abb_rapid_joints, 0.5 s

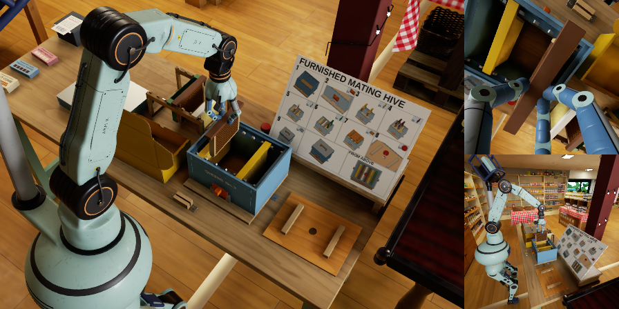R joints 3 15 107 -4 54 -96, 436 -40 257, -4 -7 -100, -10 99 -6, 13, tips 0 -26 147, 5 7 144, -6 7 144. Torso joints 291. Base. Camera -295 -681 1284, 48 40 -78, 64 -77 0
MoveAbsJ [3.1,14.5,107.0,-4.3,53.7,-96.1], vmax, fine, tool0;
g_MoveTo 12.8;
Set_thumb [0.0,-25.7,147.0];
Set_index [5.3,6.6,144.3];
Set_middle [-6.3,6.6,144.1];
Set_torso [290.7];
Set_base [0.0,0.0,0.0];

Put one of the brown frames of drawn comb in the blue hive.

MoveAbsJ [2.8,23.5,111.2,-6.1,41.0,-93.1], vmax, fine, tool0;
g_MoveTo 0.0;
Set_thumb [0.0,-6.7,139.2];
Set_index [-8.1,-5.5,133.8];
Set_middle [7.5,-4.4,134.1];
Set_base [-0.1,0.0,0.0];
